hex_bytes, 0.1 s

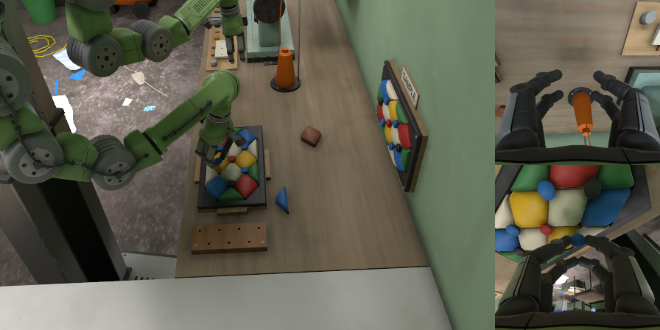R -147 841 954, -19 97 14, -59 0 -81, 17, tips 18 -16 147, 18 17 146, -18 7 143, -18 -6 143. L -83 775 1393, 7 99 7, -1 -7 100, 46, tips 18 31 146, 18 -31 147, -18 -31 146, -18 31 146. Base. Camera 1704, -4 68 73, 100 6 0

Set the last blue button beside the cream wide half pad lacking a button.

80780B82C800800800FB0800800800800800800800800800800800800800800800800800800A20800800800800800800800800800800800800800800800
